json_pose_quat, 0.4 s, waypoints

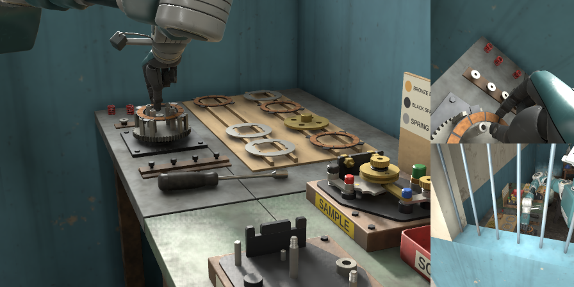R 338 -55 70, 4 11 -99, 21 97 11, 1, tips 16 36 124, 16 58 125, 7 45 63, -10 43 55, -22 42 51. Base. Camera -208 -1208 411, 49 81 -33, 85 -52 -3
{"arm": {"position": [0.338, -0.055, 0.070], "rotation": [0.014, 0.105, 0.993, 0.056], "gripper": 0.001, "thumb": [0.016, 0.036, 0.124], "index": [0.016, 0.058, 0.125], "middle": [0.007, 0.045, 0.063], "ring": [-0.010, 0.043, 0.055], "little": [-0.022, 0.042, 0.051]}, "base": [0.000, 0.000, 0.000]}

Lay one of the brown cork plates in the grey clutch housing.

{"arm": {"position": [0.338, -0.055, 0.047], "rotation": [0.014, 0.105, 0.993, 0.055], "gripper": 0.000, "thumb": [0.016, 0.051, 0.120], "index": [0.018, 0.045, 0.121], "middle": [0.007, 0.045, 0.062], "ring": [-0.010, 0.044, 0.055], "little": [-0.021, 0.041, 0.052]}}
